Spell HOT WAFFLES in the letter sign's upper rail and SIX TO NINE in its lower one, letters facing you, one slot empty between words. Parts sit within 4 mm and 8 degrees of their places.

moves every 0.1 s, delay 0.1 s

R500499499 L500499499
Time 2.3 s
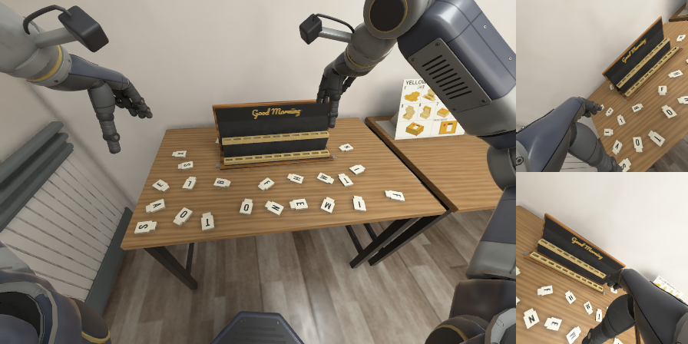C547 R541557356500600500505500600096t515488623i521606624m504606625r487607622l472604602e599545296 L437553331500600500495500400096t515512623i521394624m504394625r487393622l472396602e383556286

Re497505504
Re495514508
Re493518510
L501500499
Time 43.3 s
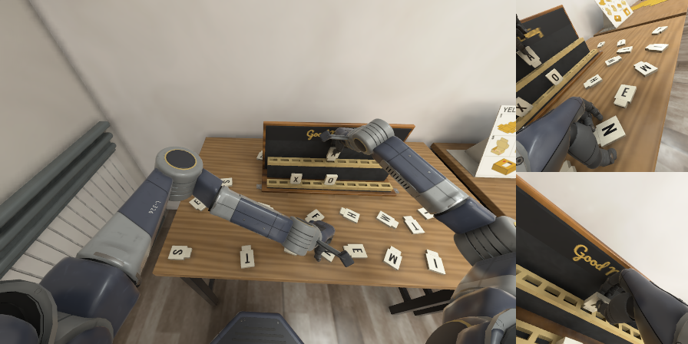C547 R572614384504598521514478597005t515547622i521566625m504568626r490540566l479539560e608586283 L552653310518597484435500424038t515490624i515417626m506457574r490459566l479461559e455575320

R499500499
R498502499
R498505500500501499500
R499508500
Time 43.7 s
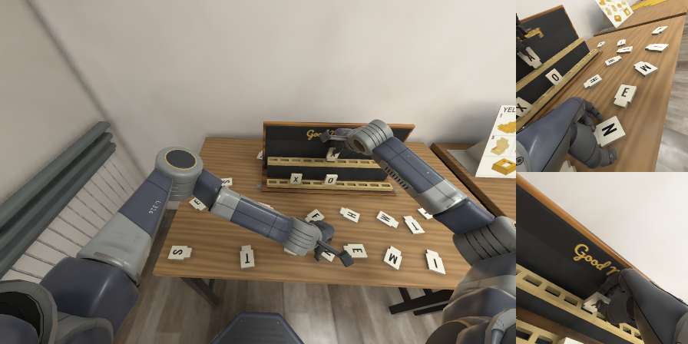C547 R571615385505598521514478597005t515547622i521566625m504568626r490540566l479539560e608587283 L552653310518597484435500424038t515490624i515417626m506457574r490459566l479461559e455575320

R499510500
R500511500
R499508500
Rt500506497i500500501m501499500
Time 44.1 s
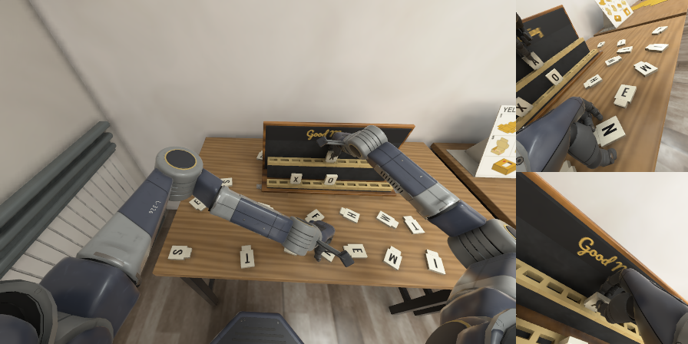C547 R572620385505598521514478597005t515547622i521566625m504568626r490540566l479539560e607589283 L552653310518597484435500424038t515490624i515417626m506457574r490459566l479461559e455575320

Rt501509494m501498499 Lt498500500
Rt502511492i501498500m501496498
Rt502513491i501494499m501494498 Li500499499
Rt501506497i500497499m500496499 Lt499492500i500508500
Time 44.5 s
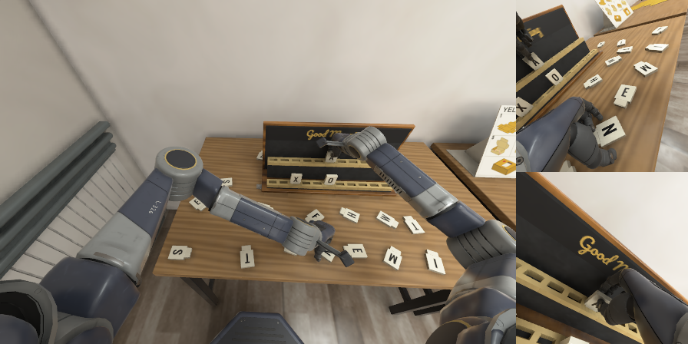C547 R571620385505598521514478597004t515551618i522569626m505570626r490540566l479539560e607589283 L552653310518597484435500424038t515490624i515417625m506457574r490459566l479461559e455575320

R499498499t500498502i499500500m499500500 Lt500489500i500512500
R499497499t500497502i499501500m499501500 Lt500489500
Rt500496502i499503500m500503500 Lt500492500
R499494500t500496501i499504500m500504500 Lt500497500
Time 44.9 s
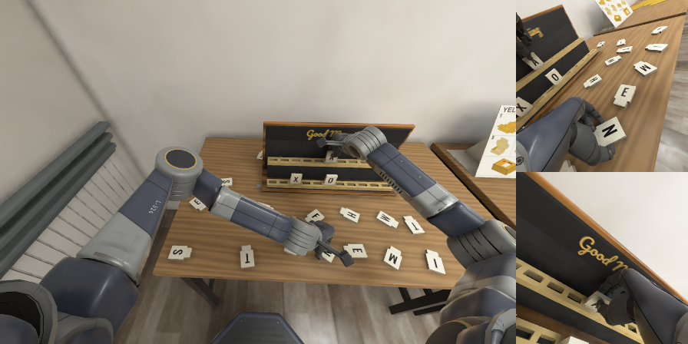C547 R571619385505598521514478597010t515547621i521571626m504572626r490540566l479539560e607589283 L552652309518597484435499424026t515483625i515427625m506457574r490459566l479461559e455574320

R500488500t500485502i500507500m500507500 Lt500499499i501503499
R499483499t500477502i502507499m501508499 Lt500492498i501509498m500500498r500500499l500499499
R498482498t500479502i503502499m501505499 Lt500485497i501515497m500500497r500500497l500500497
R493484495499500501500t500486501i502499499m502504499e501490504 Lt501481497i502515497m500500497l501500497
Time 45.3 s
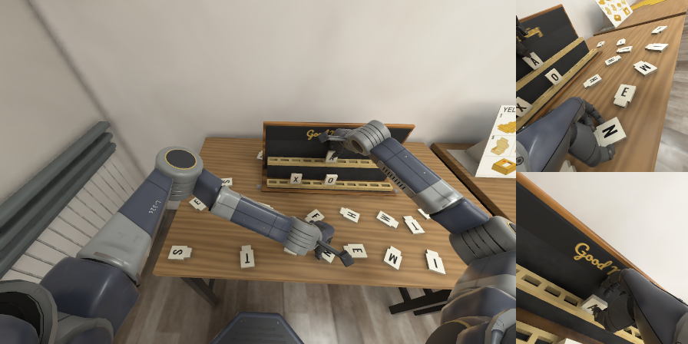C547 R571613385505598521514478597037t515526623i522578626m505578625r490540566l479539560e608587284 L552653309518597484435499424024t516483624i515430625m506457572r490459564l479461558e455574320

R485490488498501502500t500493501i501498500m502503500e500493504 Lt501481497i502515497m500500497r500500497l501499497
R474496478496504504500m501499500e497499504 L499496500m500500497r500500497l501499498
R463498468494507507500m500496500e493503507 L499488500m500500497l500500498
R454498460491510510500m500495500e490503511 L493476503501496498500t500485497i501514497m500500497r500500497l500500498
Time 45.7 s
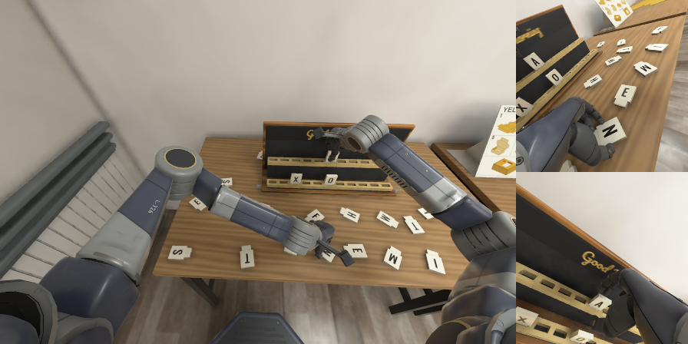C547 R560611376499599516521485597044t515519624i523576626m506579625r490540566l479539560e607586285 L552650309518597484435500424023t516481624i515429625m506457568r490459561l479460555e455573320

R449498455488513514500e484504516 L481466509502489495500t500491498i501509498m500500497l500500498
R449498455484516518500e479508518 L467462516504481492500t501493499i501508499m500500497r500499497l500499498
R453499459481519521500e478510517 L454461524506472489500t501491499i501509498
R459500464479522524500e477513514 L446462529506466487500t501488498i501511497m500499498l500499499
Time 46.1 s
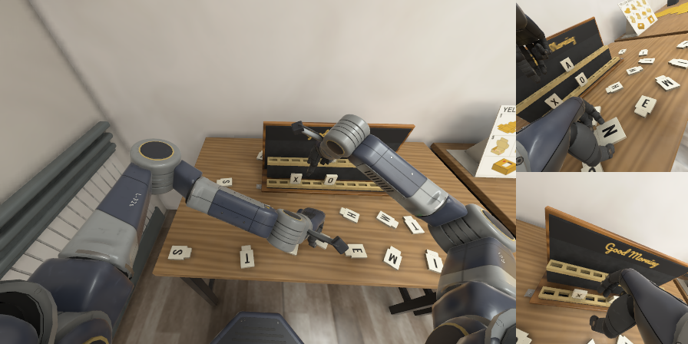C547 R538610356474596497544514589042t515519624i523576626m506576625r490540566l479539560e599589292 L539634318532595497460511409024t515482624i515429626m506457564r490459557l479459552e440570321

R465501468477524527500e483514507 L443464531506464486500t501486498i502513497r499499499l500499499
R472502472477524527500e497505500 L444468531507464487500t501484497i502514497m500499499
R480503478478523526500e502506495 L448473529507466488500t501483497i502516497m500499499r500499499
R484503484481519522500e498515493 L459480523505472490500t501482497i502517496r500499499
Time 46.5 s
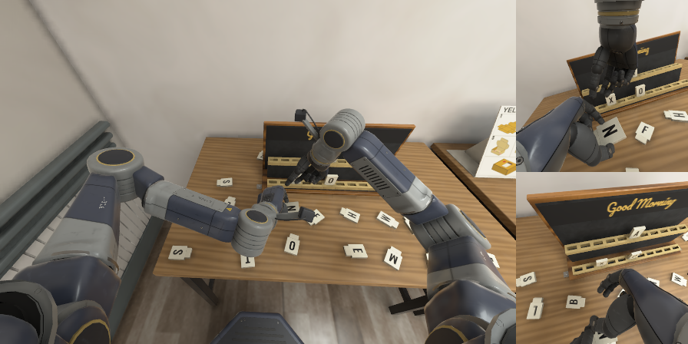C547 R524610344435575485556560557042t515519624i523576626m506576625r490540566l479539560e596593293 L516619333545585527515522404024t515481624i515429625m506455563r490458557l478458551e424574317

R484504488486514516500e493518494 L472488515503481493500
R483506491491509510500e492514497 L485494508502490497500t501484497i502516496
R483506493 L494498503501496499500t501488498i501512497
R486505495 Lt500494499i500507499
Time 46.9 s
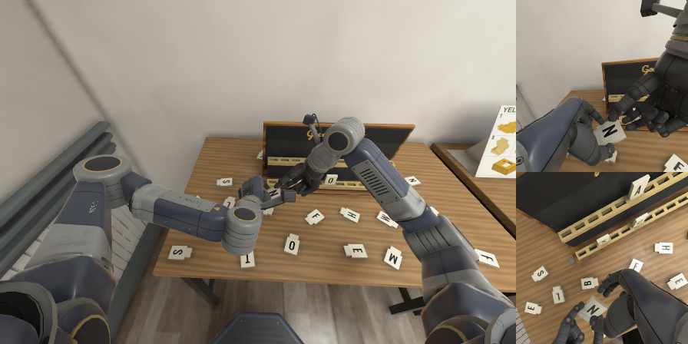C547 R516612340422561486552576540042t515519624i523576626m506576625r490540566l479539560e593599291 L508616338545581538534523409024t515481624i515429626m506455562r490457556l478458551e420575315

R490503496500500500500 Lt500496499i500505499m500500502r500500501l500500501
R495501497 Lm500501503r500501502l500501502
Li501505499m500501503r500501502
R499500499 Lt501492499i502506499
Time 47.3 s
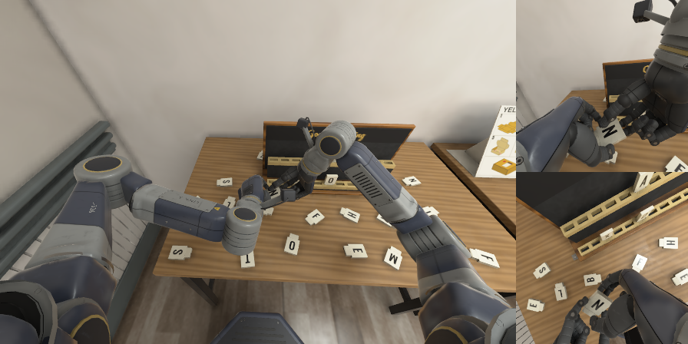C547 R514613339422561486552576539042t515519624i523576626m506576625r490540566l479539560e592600292 L508616338545581538534524409025t515482624i515429625m506456565r490458558l478459553e420576315

Lt501491499i502507498
Lt501490499i501508498m500499499r500499499l501499499
R500499499
Lm500500498
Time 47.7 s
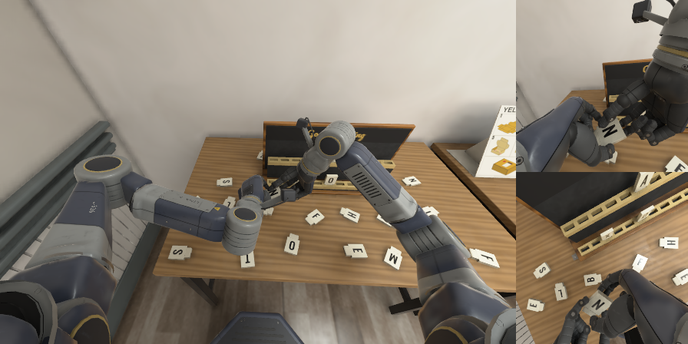C547 R513613339422561486552576539042t515519624i523576626m506576625r490540566l479539560e592600292 L508616338545581538534524409024t515482624i515429625m506455565r490457558l479459552e420576315

R502499499 Lm500500499r500500499
hold
hold
hold
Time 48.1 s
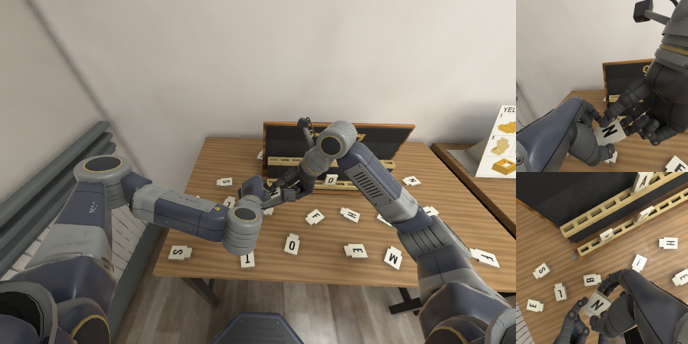C547 R514613339422561486552576539042t515519624i523576626m506576625r490540566l479539560e592600292 L508616338545581538534524409024t515482624i515429625m506455564r490458557l479458552e420576315

Rt502515500i498490500m498492500
Rt503524498
Rt503524497
Rt502519496
Ri499497499
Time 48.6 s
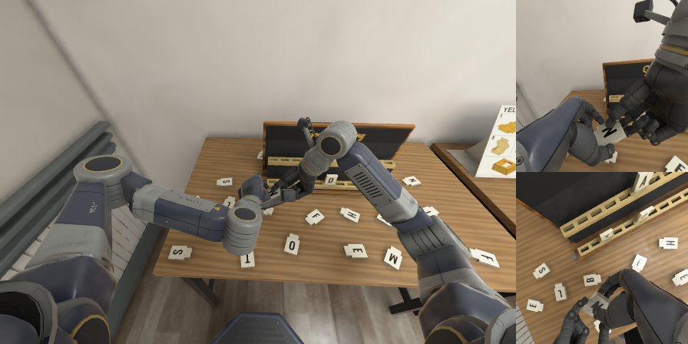C547 R514613339422561486552576539010t518543622i521567626m504568625r490540566l479539560e592600292 L508616338545581538534524409024t515482624i515429625m506455564r490458557l479458552e420576315

Rt501508497i499496499
Rt501512495i499495498m499498500 L500500499
Rt501515493i499493498m499497500
Rt501517491i500492498m499496500
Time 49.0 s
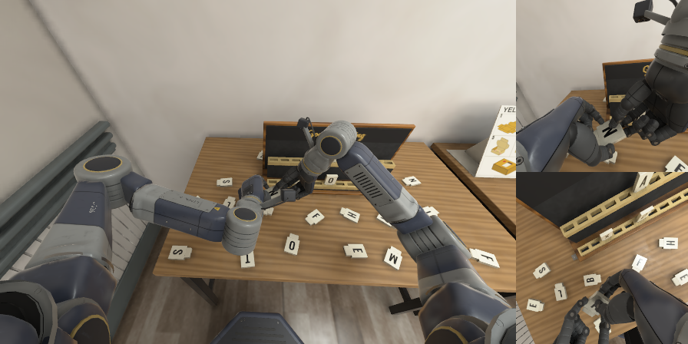C547 R514613339422560486552576539006t518548621i520568626m504569626r490540566l479539560e592600292 L508616338545581538534524409024t516482624i515429625m506455564r490458557l479458552e420576315

Rt501519489i500489497m500495499
Rt502520489i501487497m501493498
hold
Lt500493499i500506499
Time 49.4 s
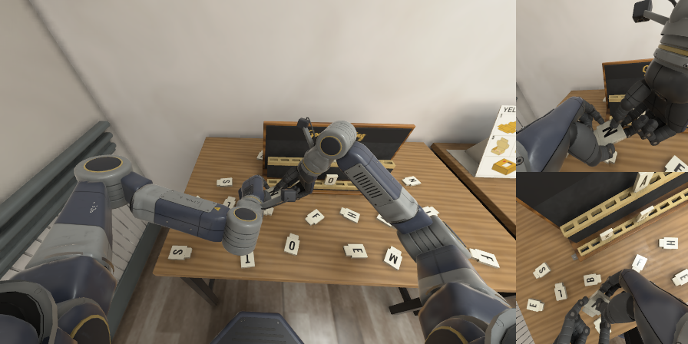C547 R514613339422560486552576540004t518550620i521569626m504569626r490540566l479539560e592600292 L508616338545581538534524409024t516482624i515429625m506455564r490458557l479458552e420576315

Lt500498500i500502500
R500498499 L500498498t500501500i500499500
Lt500502500i500498500
R501497499 L499497499t500503500i500497500
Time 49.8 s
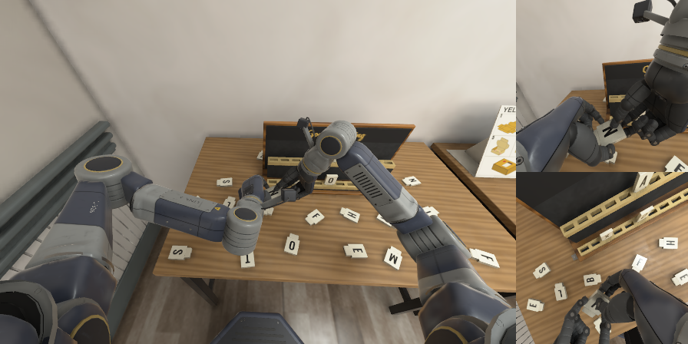C547 R514613339422561486552576539004t518550620i522569626m504569626r490540566l479539560e592600292 L508616338545581538534524409027t516483624i515427625m506455564r490458557l479458552e421576315

R503496500 L499495498t500505500i500496500
R506496501 L498491496t499507500i500491500m500501505r500500503l500500502
R510495502 L497488495t499505500m500501507r500501504l500500503
R514495503 L496487494m500501507l500501504
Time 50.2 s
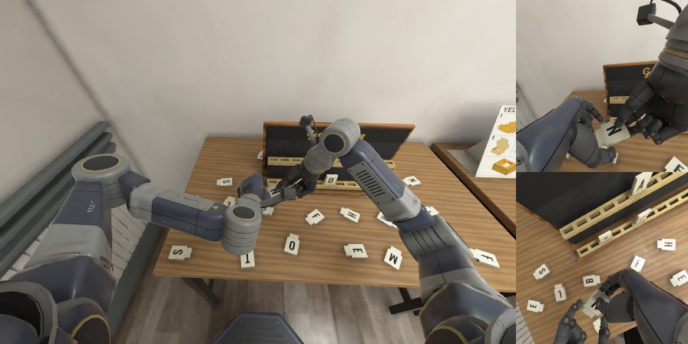C547 R517611340422561486552576539004t518551620i522569626m504569626r490540566l479539560e593599291 L507612337545581538534524409037t515489625i515419625m506456569r490458560l478459554e420574315

R517497503502498498500 L492490495500499501500m500500505r500503504l501502505e496493499
R521498504505495496500 L488496497498498501500r500502504e492494497
R528499505508493493500 L484502500497496502500m500500502l500501503e489498496
R537500507511491489500 L479508502495495503500r500500502e487502493
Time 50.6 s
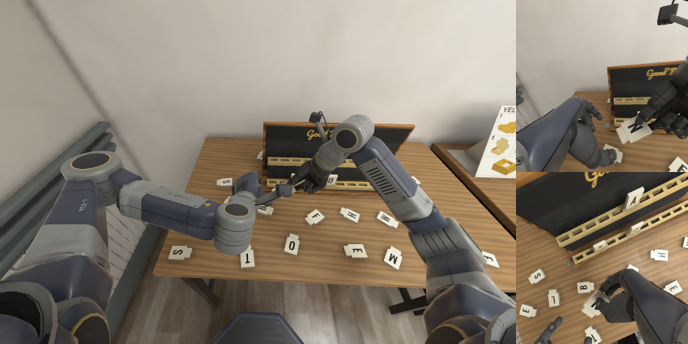C547 R527611342426566486553570548004t518551620i522569626m504569626r490540566l479539560e598597288 L502611336542583537537522410038t515490624i515417625m506456574r490460564l479461559e417573314

R548501509514487486500e524489483 L474513504493492504500e484502492
R557501511516484484500e527490476 L471516506491490505500r500499501e486502493
R563502512518483482500e527493470 L471518508488488507500e491502494
R566502512520482481500e525497464 L471519510486485508500e497503497
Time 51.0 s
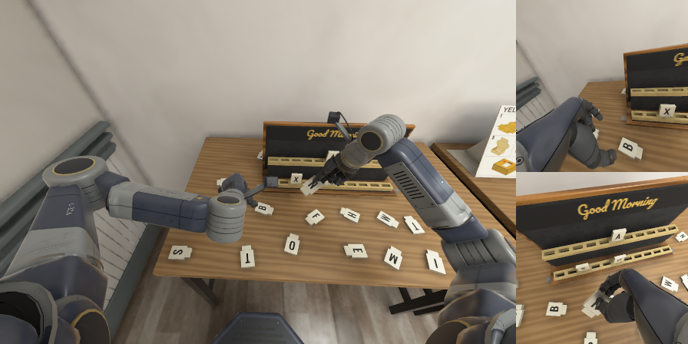C547 R552612348448585489553542574004t518551620i522569626m504569626r490540566l479539560e609593278 L489618339530591530548513413038t515490624i515417625m506457574r490460566l478461559e411573311

R568502512520482480500e521500460 L473520512484483510500e506504502
R568503512520482480500e517504458 L477521515482481511500e513502507
R567503512520482480500e512508457 L480522517481479512500e522489513
R566503511520482481500e506511458 L483521518479478513500e529477517
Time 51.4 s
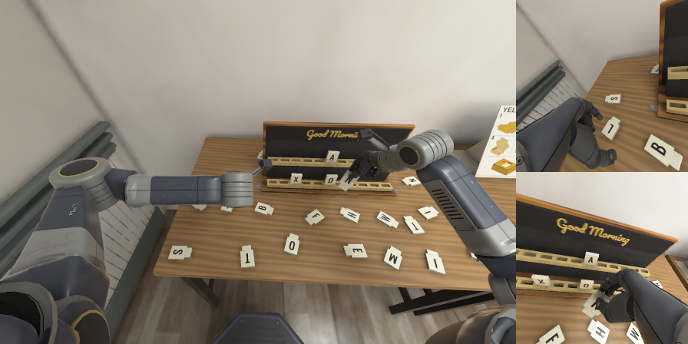C547 R584614354477597507536502593004t518551620i522569626m504569626r490540566l479539560e617595259 L478628345508599509571501429038t515490624i515417625m506457574r490460566l479461559e416573314

R562504510519483482500e502512463 L486520519479478513500e537474517
R557504509517485484500e499511471 L489520519479478512500e543479515
R546504510514487487500e498508482 L492518517482480510500e545489511
R535505512511490489500e498505492 L495517515485483509500e542502507
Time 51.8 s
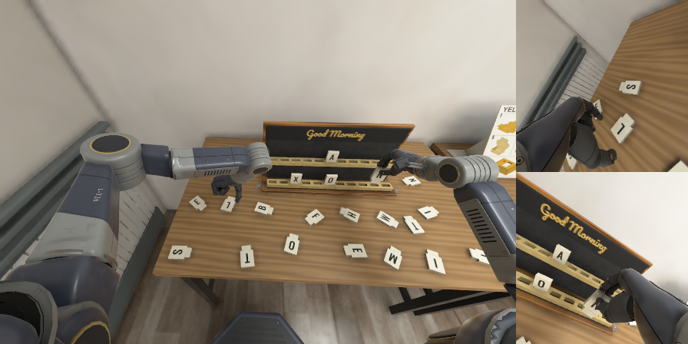C547 R610616359496596528510473596004t518551620i522569626m504569626r490540566l479539560e617599246 L472637352492597478590498457038t515490624i515417625m506457574r490460566l479461559e433564320

R523506514508494492500e498503502 L496517511489487507500e535513504
R513506514505497496500 L496517507493491504500e525515501
R505505511503498498500 L497513503497496502500
R500503507 L498507500499499501500
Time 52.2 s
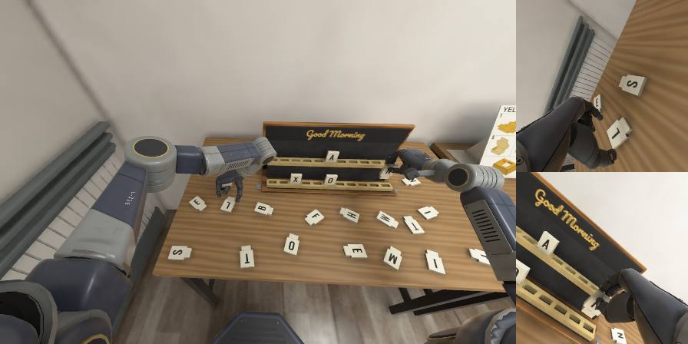C547 R618620366502594535501465594004t518551620i522569626m504569626r490540566l479539560e616600247 L471644355489593464595500470038t515490624i515417625m506457574r490460566l479461559e444570321

hold
L499500499
R499499499
hold
hold
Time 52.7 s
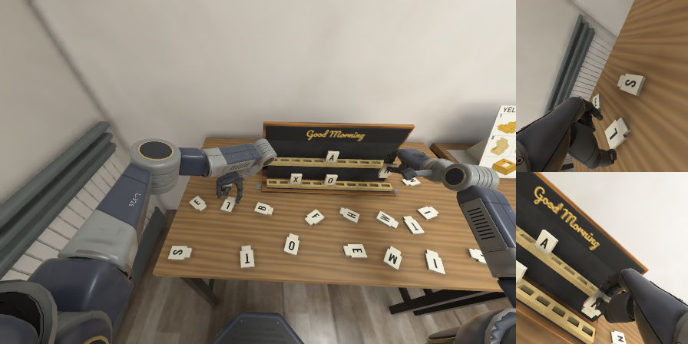C547 R618620367502593536501464593004t518551620i522569626m504569626r490540566l479539560e616600248 L471645355488593464595500470038t515490624i515417625m506457574r490460566l479461559e445570321

L499500499
R498499499
hold
R498499499
L498500499
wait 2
